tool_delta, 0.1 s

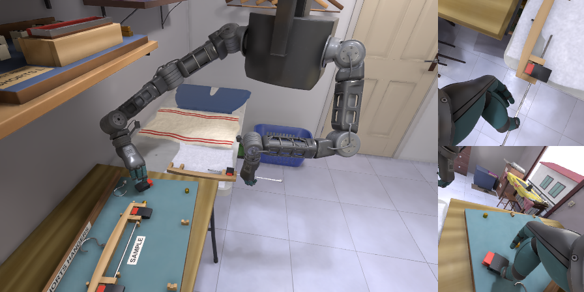R -270 618 684, 3 100 0, 65 -1 -76, 29, tips 15 16 125, 15 77 125, 6 44 74, -10 40 66. L 182 713 843, 47 66 59, 44 -75 48, 32, tips 15 -24 124, 21 -70 125, 4 -71 125, -12 -71 122. Base. Camera 1500, 2 56 83, 100 -4 0

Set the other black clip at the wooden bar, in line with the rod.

R490496512501498493501t500500500i500500500m500500500r500500499 L500501501500500500499i500500500m500500500r500500500 B500500500
